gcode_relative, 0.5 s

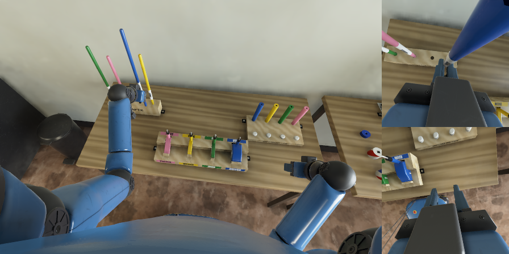R 378 -350 188, 41 0 -91, 0 -100 0, 41. L 669 310 179, 65 -4 -76, -7 -100 0, 11. Base. Camera 99 8 872, 52 6 -85, 11 -99 0

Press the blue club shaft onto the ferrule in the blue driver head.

T2 G91 G1 X-63.9 Y-123.4 Z26.9 A0.0 B-0.2 C-11.6 S0.0
